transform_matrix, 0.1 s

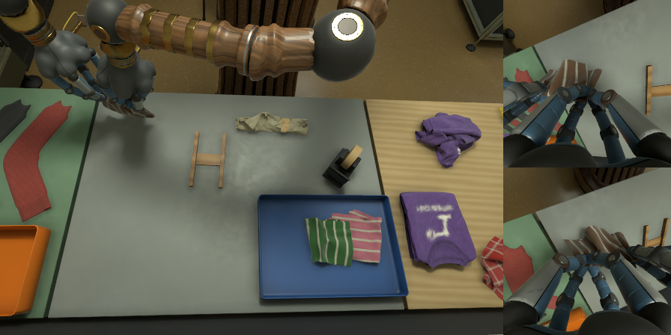R 340 -500 147, 7 22 -97, 88 45 17, 5, tips 0 -11 179, 12 -3 177, 0 14 181, -12 1 180. L 368 -395 149, -6 -18 -98, -47 87 -13, 0, tips 0 8 181, 12 2 181, -1 -12 181, -12 1 180. Base. Camera 824 -112 800, -37 7 -93, 1 100 7
right matrix: -0.470 0.880 0.072 0.340 0.867 0.446 0.221 -0.500 0.163 0.167 -0.973 0.147; gripper: 0.005; thumb: 0.000 -0.011 0.179; index: 0.012 -0.003 0.177; middle: 0.000 0.014 0.181; ring: -0.012 0.001 0.180
left matrix: -0.881 -0.470 -0.057 0.368 -0.454 0.873 -0.181 -0.395 0.135 -0.134 -0.982 0.149; gripper: 0.000; thumb: 0.000 0.008 0.181; index: 0.012 0.002 0.181; middle: -0.001 -0.012 0.181; ring: -0.012 0.001 0.180
base: 0.000 0.000 0.000

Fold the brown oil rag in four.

right matrix: -0.565 0.824 0.046 0.345 0.808 0.542 0.229 -0.490 0.164 0.166 -0.972 0.151; gripper: 0.000; thumb: 0.000 0.014 0.162; index: -0.019 0.000 0.155; middle: 0.000 -0.026 0.151; ring: 0.025 0.000 0.153
left matrix: -0.829 -0.558 -0.034 0.365 -0.547 0.823 -0.155 -0.381 0.114 -0.110 -0.987 0.151; thumb: 0.000 -0.021 0.161; index: -0.028 0.000 0.151; middle: 0.000 0.028 0.152; ring: 0.027 0.000 0.152
